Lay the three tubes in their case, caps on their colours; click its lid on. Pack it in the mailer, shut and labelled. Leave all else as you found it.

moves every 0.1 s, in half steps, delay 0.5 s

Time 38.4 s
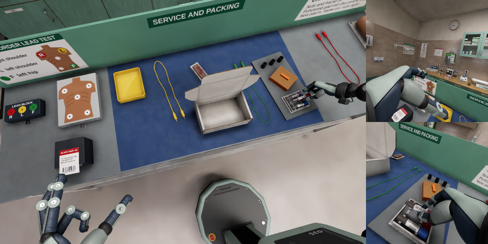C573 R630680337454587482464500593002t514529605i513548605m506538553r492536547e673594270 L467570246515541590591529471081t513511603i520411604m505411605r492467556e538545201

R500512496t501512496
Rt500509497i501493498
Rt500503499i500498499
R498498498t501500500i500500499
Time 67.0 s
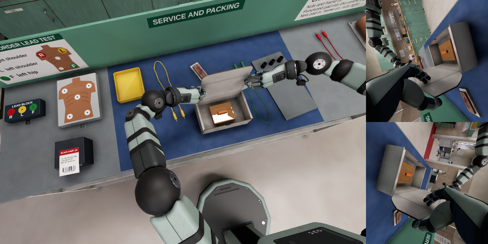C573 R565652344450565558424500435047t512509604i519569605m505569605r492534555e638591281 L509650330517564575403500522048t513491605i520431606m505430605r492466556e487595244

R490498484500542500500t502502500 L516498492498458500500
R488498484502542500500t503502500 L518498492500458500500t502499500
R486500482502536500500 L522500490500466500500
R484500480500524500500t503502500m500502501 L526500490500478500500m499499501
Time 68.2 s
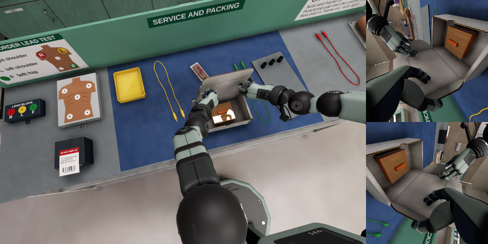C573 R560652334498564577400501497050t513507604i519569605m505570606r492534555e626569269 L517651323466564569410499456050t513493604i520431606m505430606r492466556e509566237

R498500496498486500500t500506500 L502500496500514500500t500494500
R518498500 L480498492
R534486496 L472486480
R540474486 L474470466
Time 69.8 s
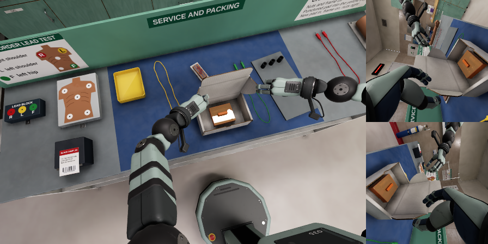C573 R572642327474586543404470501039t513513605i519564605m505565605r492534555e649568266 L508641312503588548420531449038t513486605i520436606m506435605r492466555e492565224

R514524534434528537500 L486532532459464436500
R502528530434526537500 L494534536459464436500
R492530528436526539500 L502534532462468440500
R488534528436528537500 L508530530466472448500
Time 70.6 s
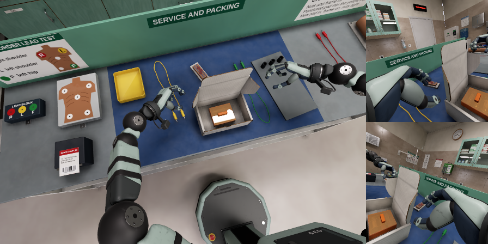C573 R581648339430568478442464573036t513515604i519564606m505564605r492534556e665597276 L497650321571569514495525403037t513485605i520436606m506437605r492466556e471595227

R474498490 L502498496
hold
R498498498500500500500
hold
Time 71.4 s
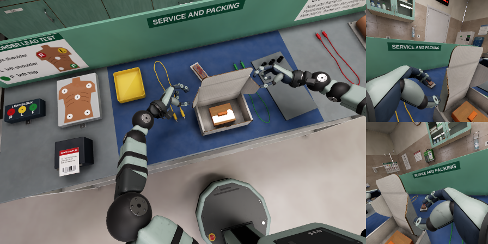C573 R572654343412536469463489592036t513515604i519564606m505564605r492534556e660614281 L502653326583554514510512401037t513485605i520436606m506437605r492466556e471602231

L502498496
L502496496
L502496496
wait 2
R488498496496500498500 L512498500496500498500
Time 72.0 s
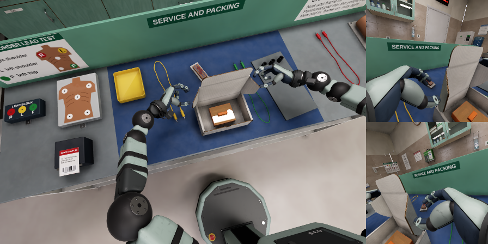C573 R572654343412535469463489592036t513515604i519564606m505564605r492534556e660614281 L503653326583554514510512401037t513485605i520436606m506437605r492466556e471602231

R476498492494500498500 L524496502494498498500
R466496490494500498500 L534494504494498498500
R464496488 L538494506
R462494488 L538496508498500500500
R462494488 L538494508
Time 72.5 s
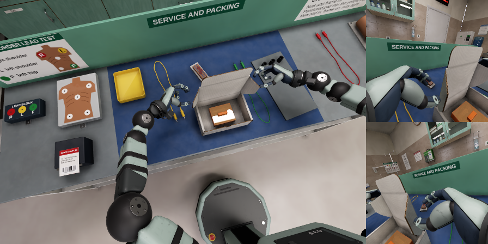C573 R572654343412535469463489592036t513515604i519564606m505564605r492534556e660614281 L503653326583554514510512401037t513485605i520436606m506437605r492466556e471602231

R466494490 L534494506t501499500
R470494490t501502500i500497500m500498500e484508506 L528492506t501498500i500502500m500501500
R476492492t501505500i500493500m500495500 L524492506t502495500i500506500m500505500
R480492494t501506500m500492500 L522490504t502491500i500509500m500508500
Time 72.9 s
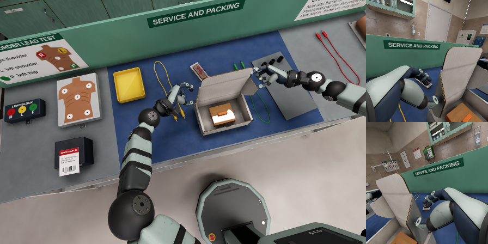C573 R566654342412535468463493593036t512515604i519564606m505564605r492534556e657612282 L509652327583554513511507401037t512485604i520436606m506437605r492466556e473599232

R482492494t502499500i500493499m500495500 L520492504t502500500i500506500m500510500
R482492494i500498499m500495500 L516492504i500501500m500504500
Rt502505499i500497499m500498499 Lt502499500i500502499m500499500
Rt502511499m500498499r500500498 L506496498t503488499i500505499m500500499r500500499
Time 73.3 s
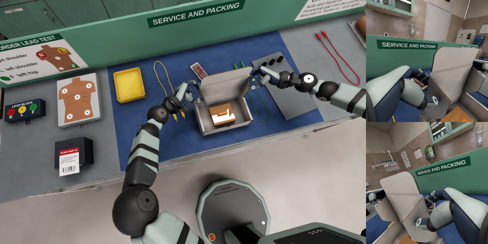C573 R558653340412536467463493593035t511515604i519563606m505563605r492534556e653612283 L515652329583554513511507401037t511486604i520436606m506437605r492466556e476598235

R500498498i500497500 L504498498t503489499m499502499r500500498
Rt501508499i500496499m500498499r500500497
Rt500508499i500494499m500497499 Lt502492498i499507498m500504499r500500498
Rt500508498i499493499m500496499r500500498 Lt501491498m500504499r500500498
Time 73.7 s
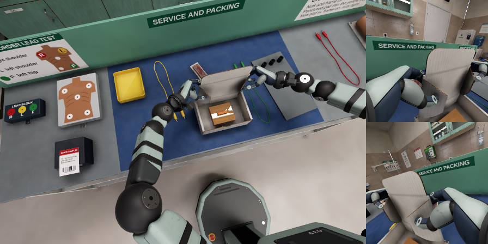C573 R554652339412536468463493593028t511515604i519556605m505556605r492534556e651612284 L519650330583554513511507401027t510484604i520443606m506446605r492466556e477597236

Rt501509498m500496499 Lt501491498i499507498m500504499
Rt501510497i499493498m500495499r500501498 Lt501490498m500504499r500499498
Rt501511497i499493498m500495499 Lt501490498i500506499m500504499
Rt501510497i499493498m500495499 Lt501489497i499507498m500504499r500500498
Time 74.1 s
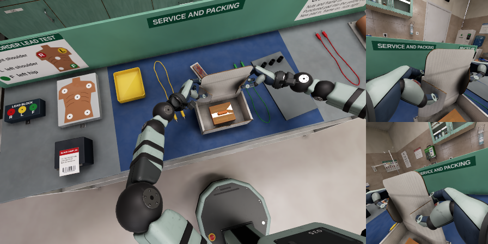C573 R554651339412535468463493593020t512521604i520555605m505554604r492534554e651612284 L519650331583554513511507401021t511479604i520445605m505446604r492466554e478597236

Rt500510497i499493498m500495498r500500499 Lt500489497i499508498m500505499r500500498
Rt500509497i499493498m499495498r500500498 Lt500489496i499508497m500506498
Rt500509497i499493498m499495498 Lt500489497i499508498m500506498r500499498
Rt500511497i499492498m499494498r500501498 Lt500489497i499508498m499506498
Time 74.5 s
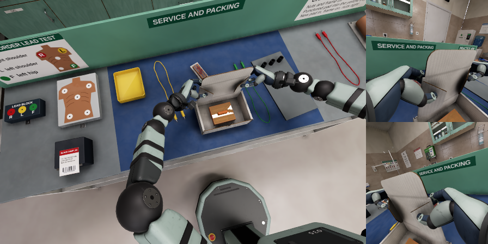C573 R554651339412535468463493593012t512526603i519551605m505550604r492534551e651612284 L520650331583554513511507401014t512475604i519448604m505449604r492466552e478597236

Rt501513496i499491497m500494498 Lt500489496i499508498m499505498
Rt501514495i499490497m500493497 Lt500487495i499510497m499507498
Rt501516494i499489496m500491496
R504500492502500502500t501518493 L502498492504500500500r500499499
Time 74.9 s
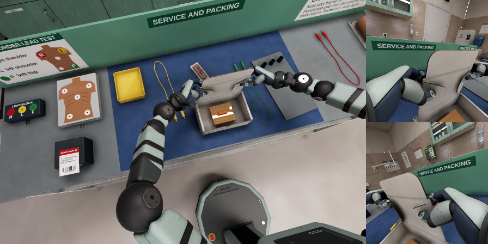C573 R553651339412535468463493593004t512531602i519548604m505547603r492535550e651612284 L520650331583554513511507401005t512470603i519452604m505452603r492465550e478597236

R506502484510498504500t501520492i498488495m499490495 L504500482510500502500t500485494m500506497
R508504476516498504500t501522491i497488495m499490495 L506502474516500504500t501482493i497509496m500507496
R510504470520500504500t502523490m500489494 L508504468520500506500t500486495i498507497m500505497r500500499e482508484
R510506468522500506500i496487494m501489494r500500499 L508506468522500506500t500485494i498508496
R510508468522500506500 L508508468522500506500m500506497
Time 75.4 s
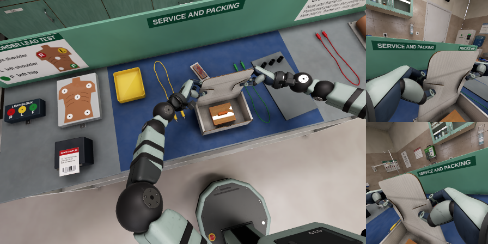C573 R554652339412535468463493593002t512531603i520546605m505545603r492536548e651612284 L520650331583554513511507401002t512469603i520454605m504455604r492465548e478597236

R508510470522500506500 L508512468522500506500t500482493i498510496m500507496
R508512470522500506500 L506514470522500506500t501480491i498511495m500508495
R508514470522498506500 L506516470522502506500t501479490i498512495m499509495
R508518470522498504500 L506518470522500506500t501478490i497513495m499511495
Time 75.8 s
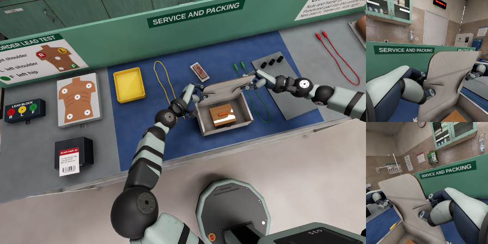C573 R555652335411536471463483591002t512531603i521546605m504545604r492536548e654613283 L521651326582554519511518402002t511469603i519454605m505455604r492464547e475596233

R506520472522500504500 L506518472520500506500
R506522472522500506500 L506520474520500506500
R506522476520498506500 L506522476520500506500
R506520478518498504500 L506522478518502506500
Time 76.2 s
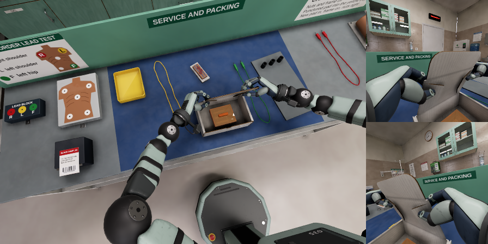C573 R556654330410536478465466587002t513531604i521545605m507545604r492536547e657615282 L522653320580554528510534407001t511469603i520455605m506455604r492464547e472599230

R504516484514500502500 L504516486514502504500
Rt501524489i497489495m497487493 L502510494t501476489
L500504498
hold
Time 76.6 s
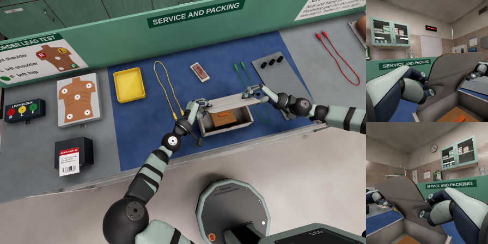C573 R558658324408536484466451580002t512531604i520545605m507545604r492536547e659620281 L523656315577552536508549413001t511469604i520456605m508455604r492464547e469603228

hold
Lt501481492i498508496m497509495
L498502500t500494498i499503499m499503499
L496502498t500501500i500499500m501500500
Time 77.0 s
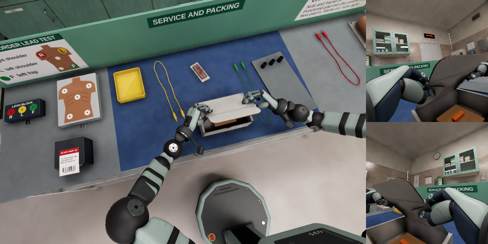C573 R558660321407536487467442575002t511530604i521544605m507546604r492536547e659623281 L524659312576549541506558419001t511469604i519457605m508455604r492464547e469608229

Rt503524489i496490496m497487492 L494502498m501499500
L494502498i500499500
L492500498t500499499m500500499
L482498494t500501499i500498499m500498499
L468498490t501504499i500492499m500492499r500501502
L456494488498500500500t502508500i501487500m499488500r500501504
L454488490492500502500t502503501i500494501m498496501r500501504
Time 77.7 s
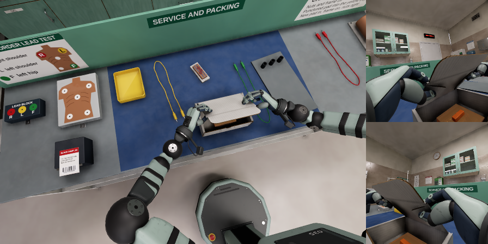C573 R558660321407535487467442575001t511530604i521544605m507546604r492536547e659623281 L524659312577550541506558419006t511472604i520455605m508453605r492464547e468608228

L462466504476500506500t501503501i500496501m498497501r500501505
L480444518458498512500t501504500i500496500m498496500r500501504
L506440526442498516500t500508500i500492500m499492500r500501504
L532450530434498519500t500510500i500490500m500490500
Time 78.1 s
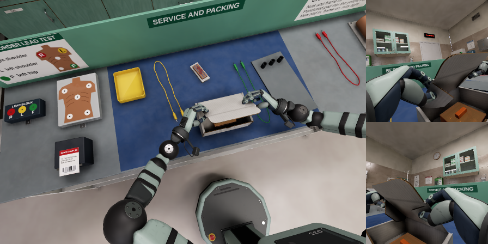C573 R558660321407535487467442575002t511530604i520544605m507546604r492536547e659623281 L519660311576550541506558419012t511475604i520451604m508450604r492464547e467608226

L560468532430496519500t500511500i500489500m500489500
L580490527430494519500t500511500i500489500m500489500
L588502525430496521500i500492500m500492500
L590506525430496521500
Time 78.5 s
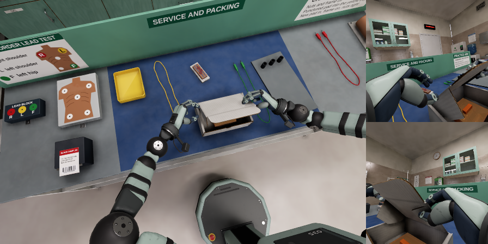C573 R558660321407536487467442575002t511530604i520544605m507545604r492536547e659623281 L511653312574560532504543410026t512481604i520442605m506442605r492466553e467596221

Rt504524489m497486492 L590508523432496521500i500498500
L584508521436496519500
L566506515452498512500
L542504508470498508500
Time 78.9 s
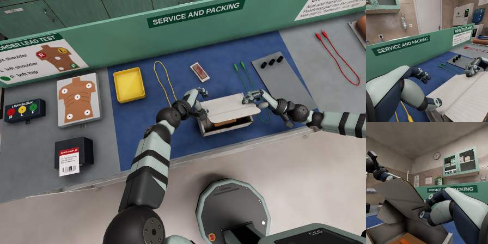C573 R558660321407535487467442575002t511530604i520544605m507546604r492536547e659623281 L521648317564577499505495400052t512493604i520429605m506429605r492466555e484576230

L518500500484500504500
hold
hold
L498500498
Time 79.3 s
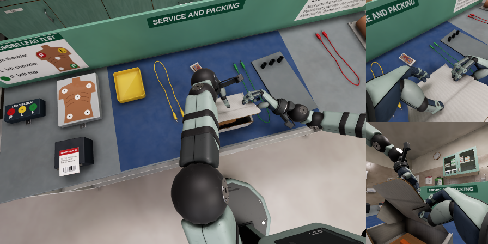C573 R558660321407535487467442575002t511530604i520544605m506546604r492536547e659623281 L540649321553576462512448415060t512497604i520425605m506425605r492466555e509578247

hold
hold
Lt500504500i500494499m500497500r500500501
Lt500515498i499482495m499488498r499499513
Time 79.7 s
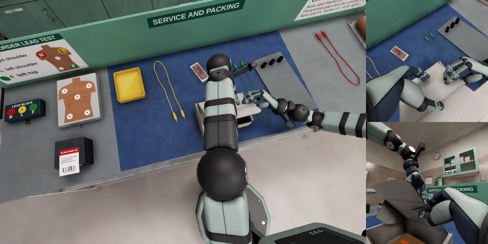C573 R559660321407535487468442575002t511530604i520544605m505546604r492536547e659623281 L546649322551571451515437424060t512497604i520425605m506425605r492466555e517584252

Lt499525492i498473489m499479494r498479536
Lt498527487i498474487m498472489r497447539
Lt500519487i498483489r499426516
Rm499485491 Lt501509492m499487492
Lt502503495i500497497m500493495
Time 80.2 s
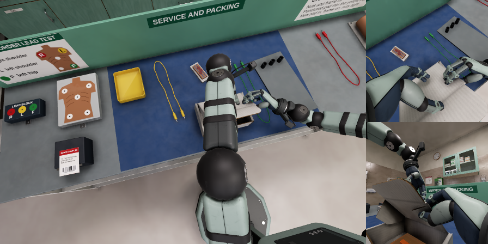C573 R559660321407535487468442575002t511530604i520544605m505546604r492536547e659623281 L546649322551571451515437424062t512498604i520423605m506424605r492466556e517584252

Lt501501498r500491494
L500500496t500499501i500501501m500501501r500499500
L508504496i500501501m500501501
L520508494500498500500t500494505i500504503m500503502
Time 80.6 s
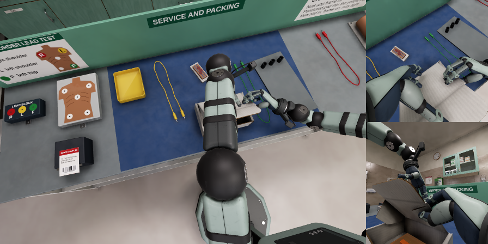C573 R559660321407535487468442575002t511530604i520544605m505546604r492536547e659623281 L546649322551571451515437424081t511528593i518393592m504396596r489418599e517584252

L536514492t500499501i500499500m499500500
L546516492t500496503i500502501m500502501
L544518492t500502498i500500501m500500501
L534518490500498500500i500501500m500500501
